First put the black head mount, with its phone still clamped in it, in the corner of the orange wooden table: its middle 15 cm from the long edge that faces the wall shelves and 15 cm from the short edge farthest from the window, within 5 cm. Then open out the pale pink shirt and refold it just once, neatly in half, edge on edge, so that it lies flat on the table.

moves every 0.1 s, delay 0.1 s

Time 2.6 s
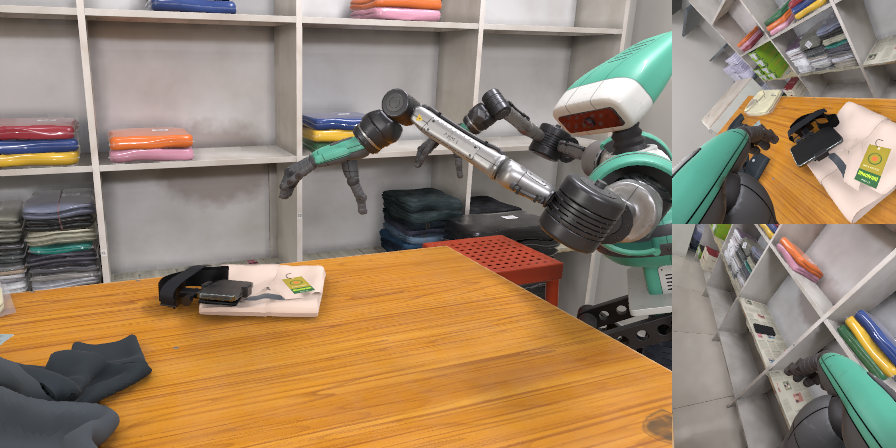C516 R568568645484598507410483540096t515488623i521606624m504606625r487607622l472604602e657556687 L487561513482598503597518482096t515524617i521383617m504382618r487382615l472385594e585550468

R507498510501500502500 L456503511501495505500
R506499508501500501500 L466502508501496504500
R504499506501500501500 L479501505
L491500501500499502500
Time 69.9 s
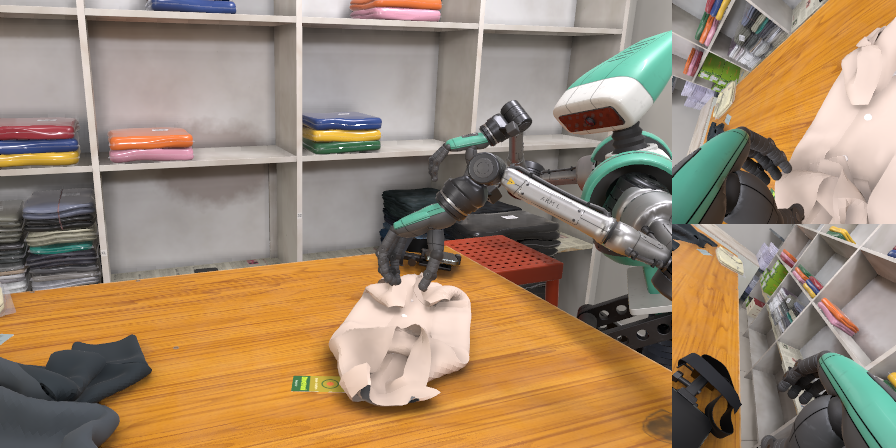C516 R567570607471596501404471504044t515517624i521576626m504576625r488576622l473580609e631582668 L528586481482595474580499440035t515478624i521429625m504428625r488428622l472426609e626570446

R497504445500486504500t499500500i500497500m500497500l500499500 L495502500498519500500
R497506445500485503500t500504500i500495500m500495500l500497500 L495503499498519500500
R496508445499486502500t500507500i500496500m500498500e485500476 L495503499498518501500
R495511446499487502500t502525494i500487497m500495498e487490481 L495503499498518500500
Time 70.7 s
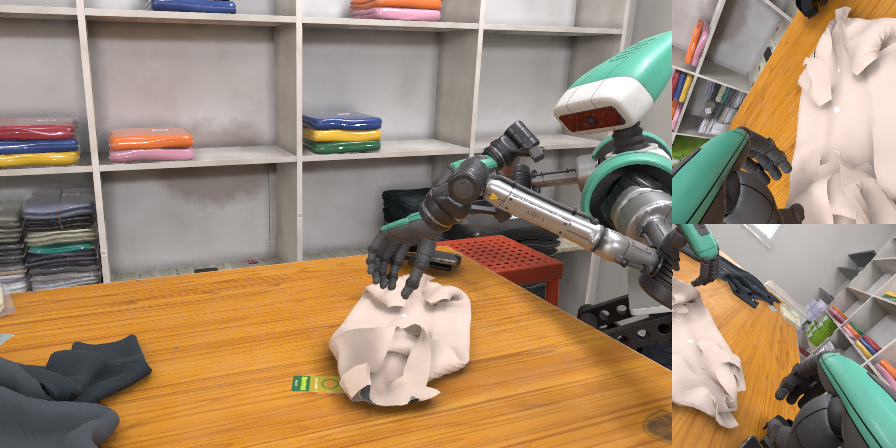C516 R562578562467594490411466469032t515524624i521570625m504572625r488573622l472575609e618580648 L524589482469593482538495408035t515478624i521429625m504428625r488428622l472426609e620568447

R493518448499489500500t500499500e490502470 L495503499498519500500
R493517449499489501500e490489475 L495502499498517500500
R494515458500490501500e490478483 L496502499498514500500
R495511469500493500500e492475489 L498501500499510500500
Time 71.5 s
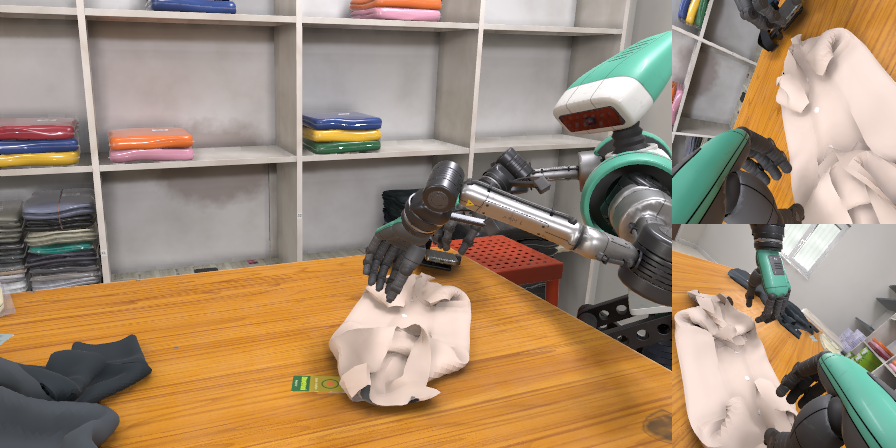C516 R558587534470594482420465452035t515522625i521572626m504572625r488573622l472575609e612572636 L521590481463592489507491401035t515478624i521429625m504428625r488428622l472426609e614566448

hold
R501500501 L500500500499500500500t500498500i500503500m500503500r500503500l500503500
R506499508500501499500e501492509 L500504505494499500500t500496500i500505500m500505500r500505500l500505500
R511497516501502498500e502484517 L499508510488499500500m500505500
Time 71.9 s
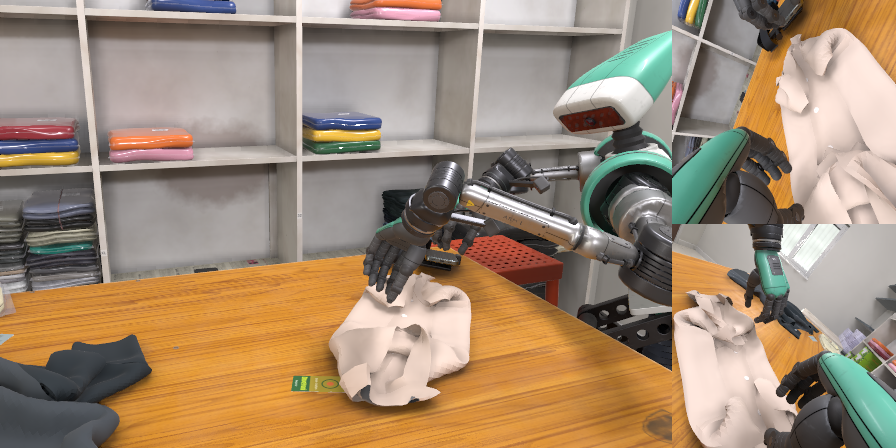C516 R558587535470594482420465452035t515522625i521572626m504572625r488573622l472575609e612572636 L521590481463592489507491401034t515478624i521429625m504429625r488428622l472427609e614566448

R515496521501502498500e504486520 L499512515483498500500t500496500
R516496522501502498500 L499513516480498499500t500493499i500504499m500502499r500501500
R516496521501502498500 L499514516480498499500t499500500i500501500m500501500
R516497521502502498500 L499515515480498500500t500496499i500503499m500502499
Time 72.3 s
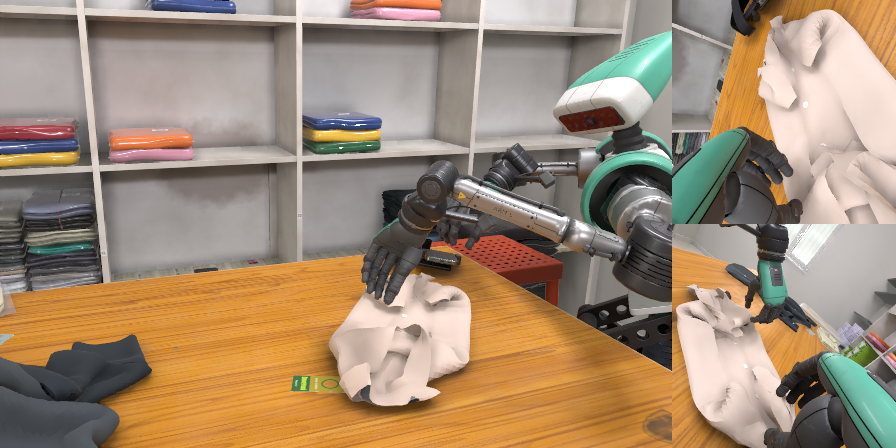C516 R564586543472595484417468454035t515522625i521572626m504572625r488573622l472575609e615568645 L520595486464587465510466406022t516471624i521435625m504434625r488433622l472431609e610564450

R517497521502502498500 L500517512484498500500t500502501i500499501m500499501
R517496522501502498500 L500518509488499500500
R516496521501502498500 L501521504493499500500
R516496520502502497500e508495516 L501523500497500500500i500499500
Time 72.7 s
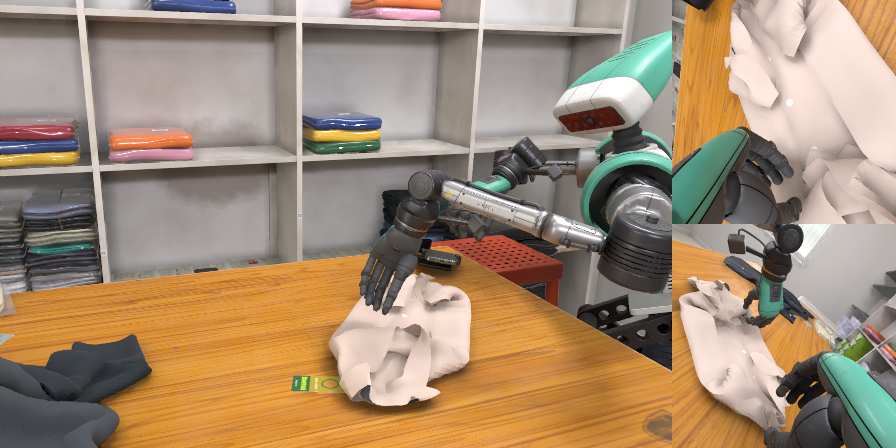C516 R571585552474596486415470456035t515522625i521572626m504572625r488573622l472575609e618568653 L520602490465577447512448416024t515472624i521434626m504434626r488433622l472431609e606562451

R514496518502502498500e507496514 L501520498e502505499
R512497515501502498500e506503510 L500514499
R507500509e503507505 L500507500
hold
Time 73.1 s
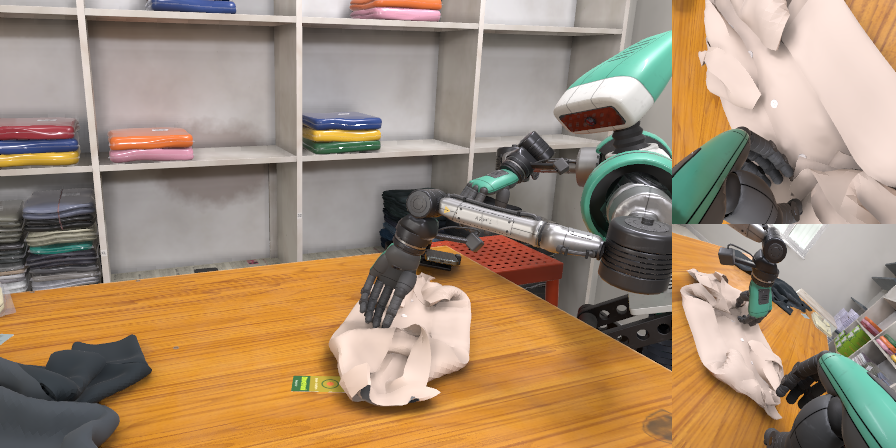C516 R577584559476596488413474458035t515522625i521572626m504572625r488573622l472575609e620568657 L520610490465577446512447416024t515473625i521434626m504433626r488433622l472431609e607564451

hold
hold
hold
hold
L501499498495500499500
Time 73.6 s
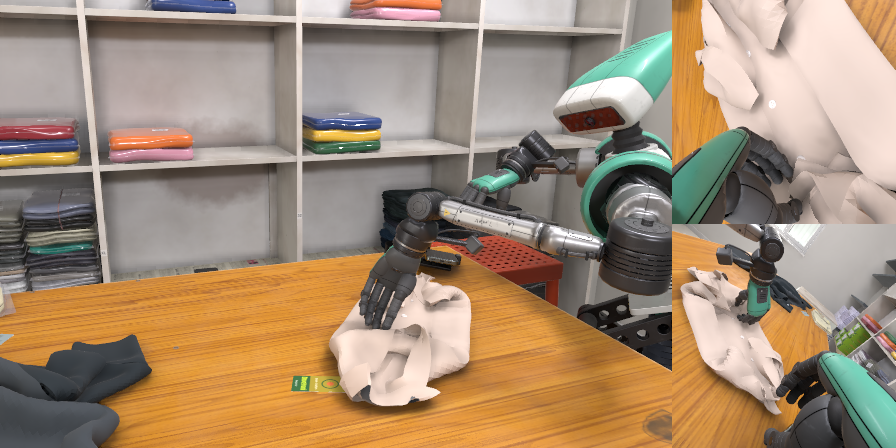C516 R577584559477597489413474458035t515522625i521572626m504572625r488573622l472575609e620568657 L520610490465577446512447416025t515473625i521434626m504433626r488433622l472431609e607564451

L502499495491500498500
L502498494488500498500
L502498494488500498500
L502498497492500499500
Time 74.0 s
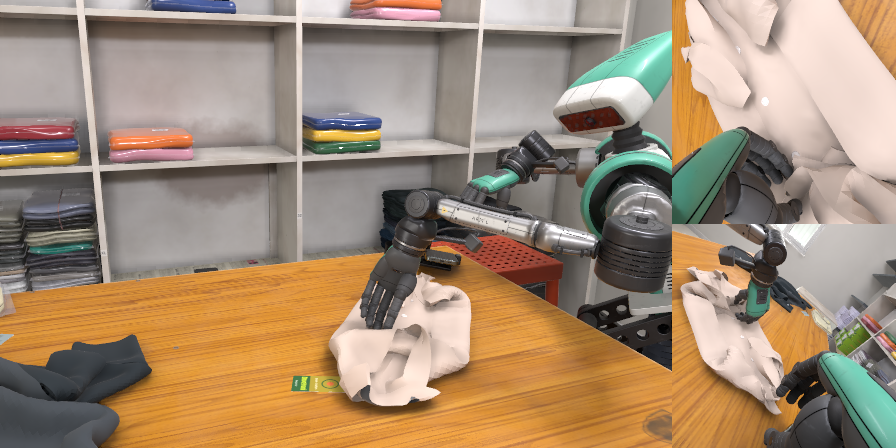C516 R577584559477597489413474458035t515522625i521572626m504572625r488573622l472575609e620568657 L521609487466570437511437423025t515473625i521434626m504433626r488433622l472431609e604563453

hold
hold
hold
L500500500
Lt500495500i500506500m500506500r500504500l500504500
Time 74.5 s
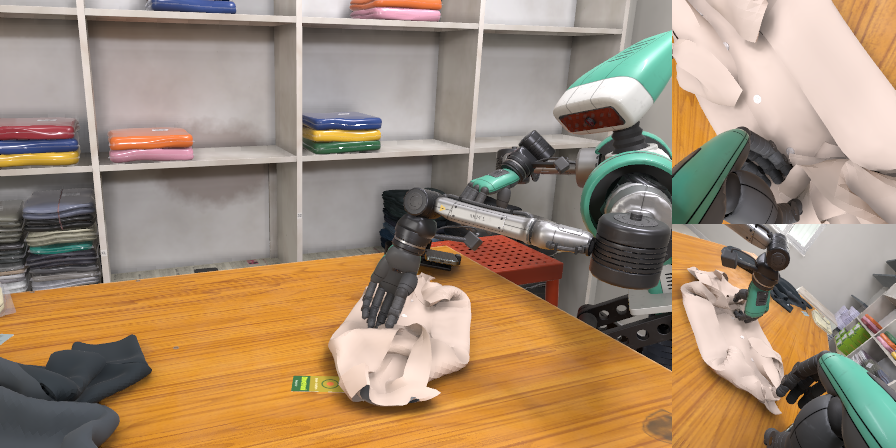C516 R577584559477597488413474458035t515522625i521572626m504572625r488573622l472575609e620568657 L521609487467567434510433427025t515473625i521434626m504433626r488433622l472431609e604562453

Lt500494500r500505500l500505500
Lt500494500i500506500m500506500r500505500l500505500
Lt500495500i500507500m500506500r500505500l500505500
Lt500495500i500506500m500506500r500505500l500505500
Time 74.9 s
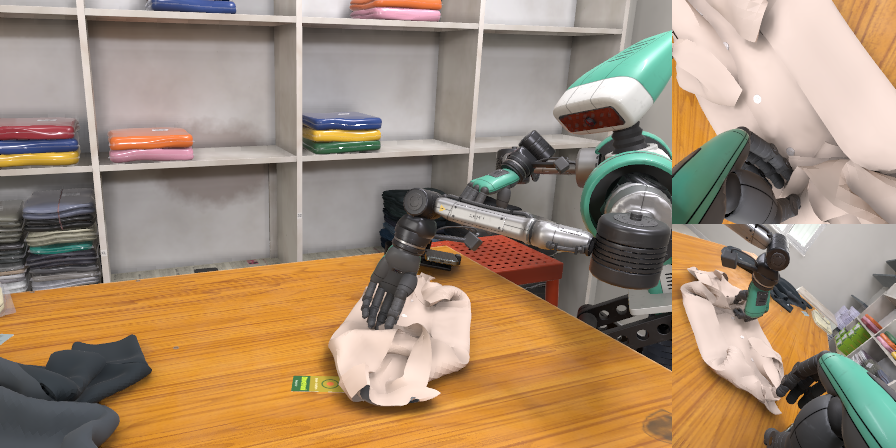C516 R577584559477597488413474458035t515522625i521572626m504572625r488573622l472575609e620568657 L521609487467567434510433427011t515466625i521441626m504441626r488439622l472437609e604562453

Lt500495499i500507499m500507499r500505500l500505500
Lt500495499i500507499m500507499r500505500l500505500
Lt500495500i500506500m500506500r500505500l500505500
Li500505499m500505500r500505500l500505500
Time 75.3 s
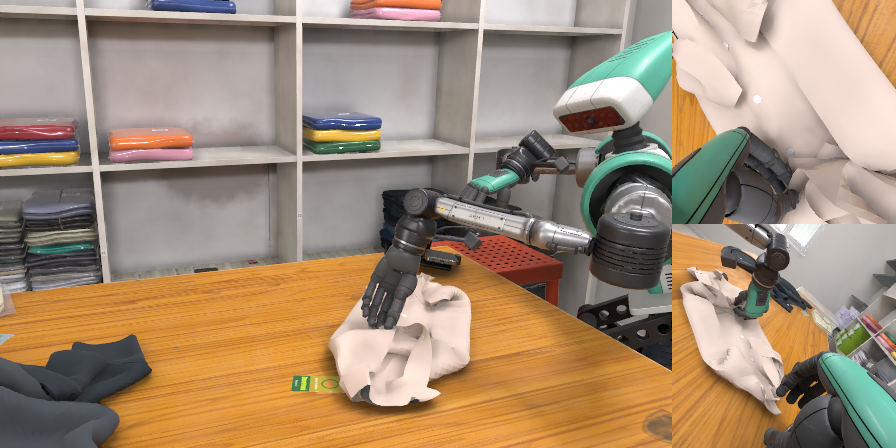C516 R577584559477597488413474458035t515522625i521572626m504572625r488573622l472575609e620568657 L521609487467567434510433427000t515463624i521447626m504448626r488445622l472443609e604562453

Lt500494499i500506498m500505499r500505500l500505500
Lt500490498m501504498r500506500l500506500
Lt502473490i499512495m501507496
Lt505459479i497520490m501510495
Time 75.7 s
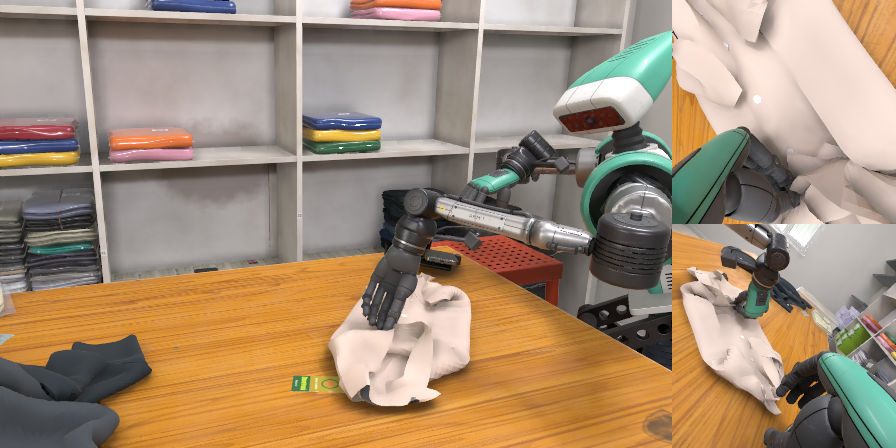C516 R577584559477597488413474458035t515522625i521572626m504572625r488573622l472575609e620568657 L521609487467567434510433427000t515462626i522452625m504453624r487452622l472450609e604562453

Lt507453472i496524487m501511494
hold
hold
L502496500501500500500i496526486
L506489502505500501500
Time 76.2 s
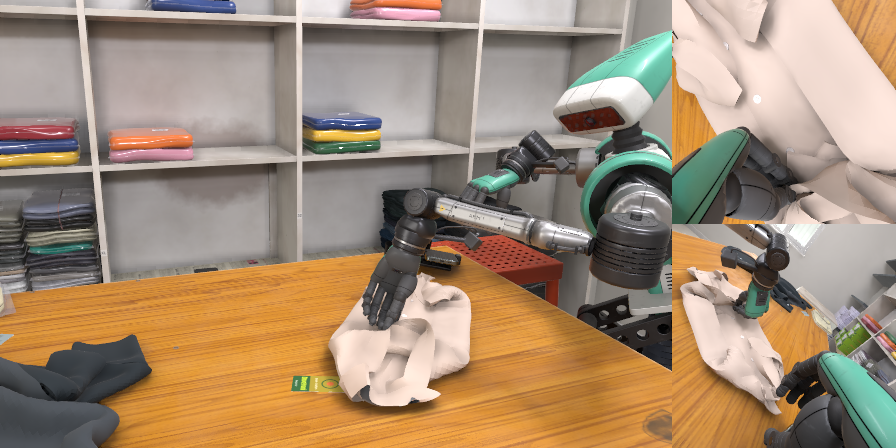C516 R577584559477597488413474458035t515522625i521572626m504572625r488573622l472575609e620568657 L521609487467567434510433427000t513459624i522451625m504455624r488453622l472451609e604562453

L511483503509500502500
R501499500 L513481504510500502500
L513480504510500501500
L512481504510500501500
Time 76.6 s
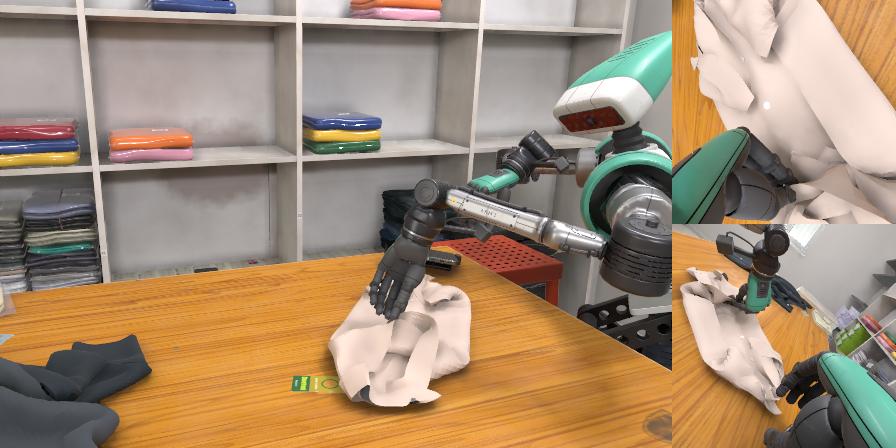C516 R577584559477597488413474458035t515522625i521572626m504572625r488573622l472575609e620568657 L525604488465573441511441420000t513459625i522451625m504455624r488453622l472451609e608565451

L510484503508500501500
L505491501
L502497500501499500500
L500500500
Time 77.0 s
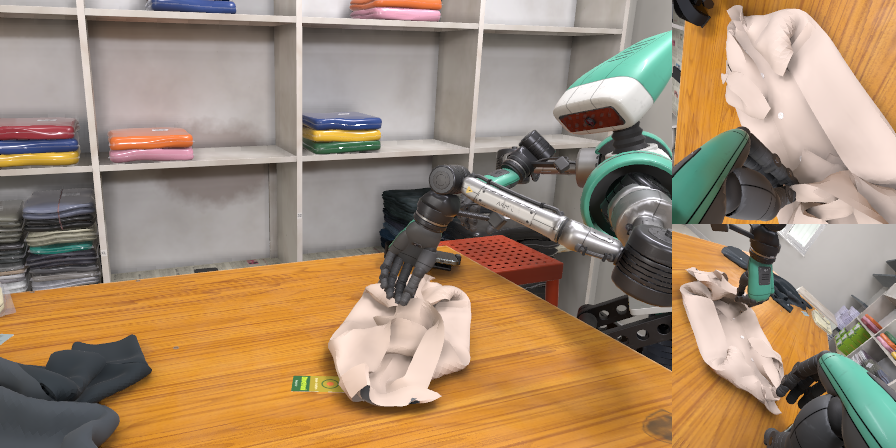C516 R577584559477597488413474458035t515522625i521572626m504572625r488573622l472575609e620568657 L529598489464578449512450414000t513459625i522451625m504455624r488453622l472451609e612567449

hold
hold
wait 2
L508487500504502499500
L517475499508505497500
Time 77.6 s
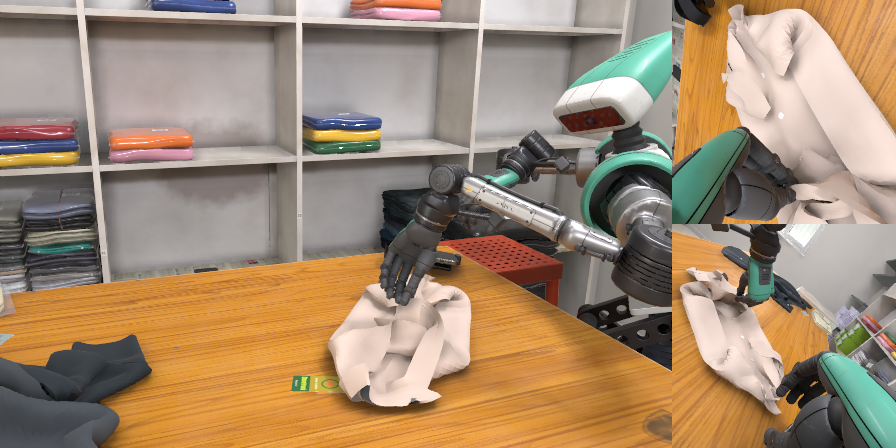C516 R577584559477597488413474458035t515522625i521572626m504572625r488573622l472575609e620568657 L529598489465578449512450414000t513459624i522451625m504455624r488453622l472451609e613567449

L523467496511506496500t508457473
L526469492510506496500
L528471486510506496500
L530475480509506495500e516510497
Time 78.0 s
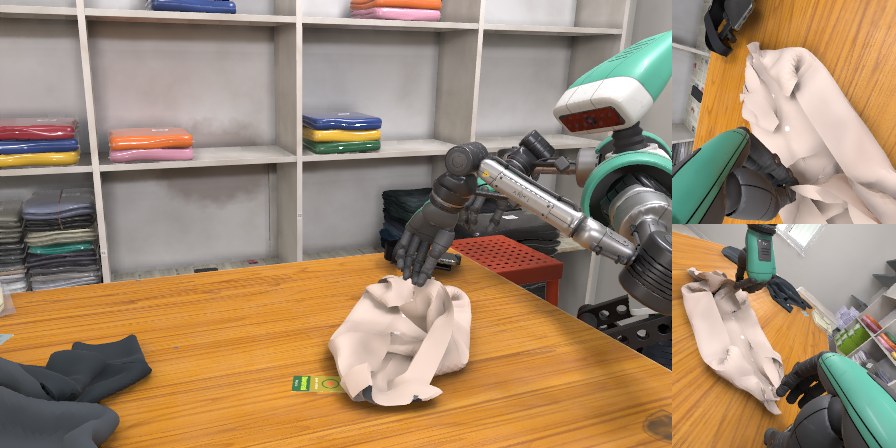C516 R577584559477597488413474458035t515522625i521572626m504572625r488573622l472575609e620568657 L538586488465586463503461408000t513458624i522451625m504455624r488453622l472451609e618571448

L532481476509506494500e518510497
L533488474509506494500
L533498473509507494500
L532505472508507494500e524512499
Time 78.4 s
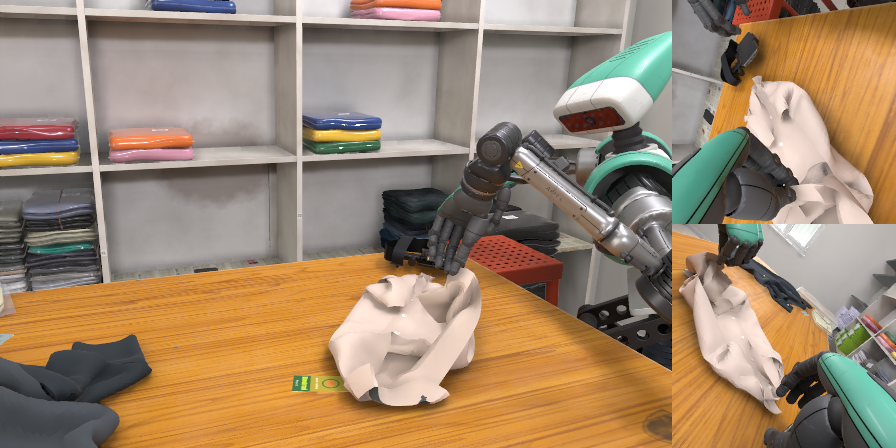C516 R577584559477597488413474458035t515522625i521572626m504572625r488573622l472575609e620569657 L549580480468591475493472404000t513458624i522451625m504455624r488453622l472451609e623575447

L532513472508507493500e530505498
L531517472508506493500e532500498
L528521475507506494500e532498499
L525524478505505494500e528497500
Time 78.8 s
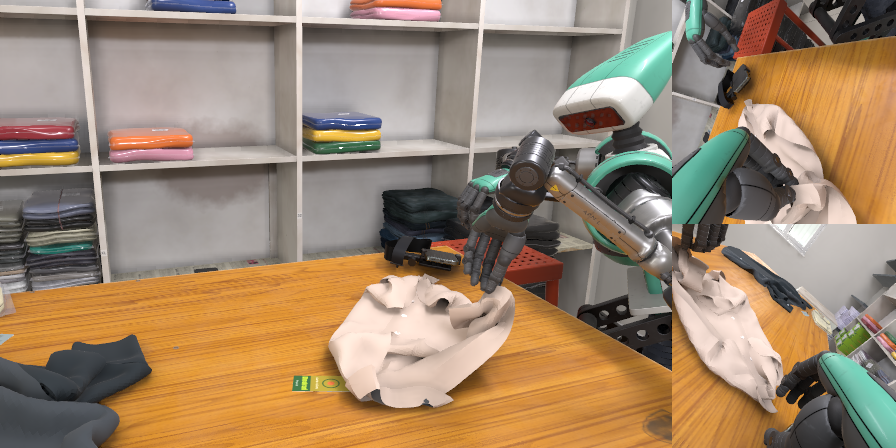C516 R577584559477597488413474458035t515522625i521572626m504572625r488573622l472575609e620568657 L563585467475596490481485403000t513458624i522451625m504455624r488453622l472451609e637578446

L522526481504505495500e524502502
L520528483505505495500e518506503
L519530484505504495500e516508504
L518531485504504495500e513505503
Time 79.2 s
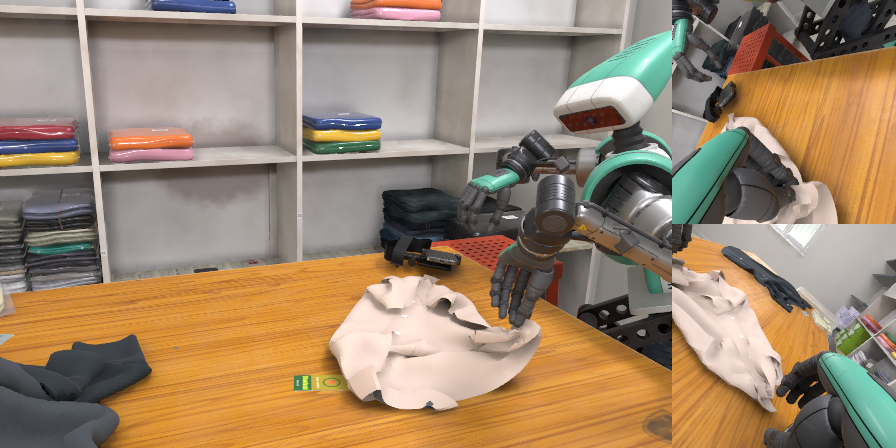C516 R577584559477597488413474458035t515522625i521572626m504572625r488573622l472575609e620568657 L572596460481598499473494404000t513458624i522451625m504455624r488453622l472451609e646579447

L517527486503504496500e512504503
L515524488503504497500e511500502
L508513493502502498500e507495500
L504505497e502495499
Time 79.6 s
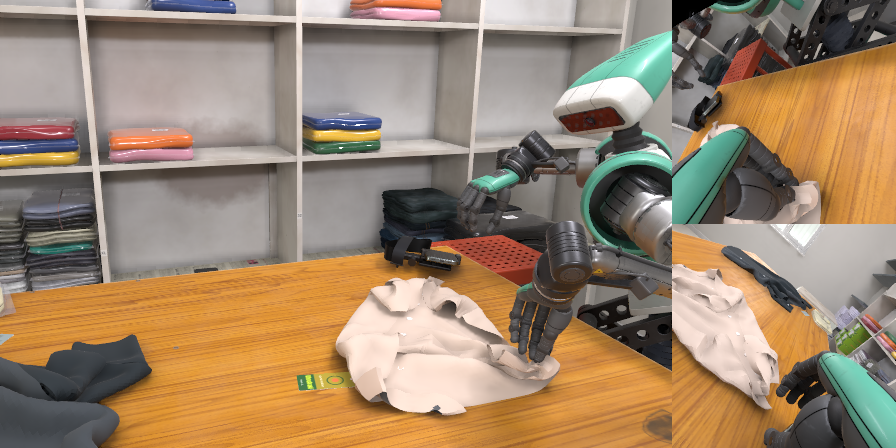C516 R577584559477597488413474458035t515522625i521572626m504572625r488573622l472575609e620568657 L578606455486599504468499405000t513458624i522451625m504455624r488453622l472451609e650580448

hold
hold
hold
L500500500
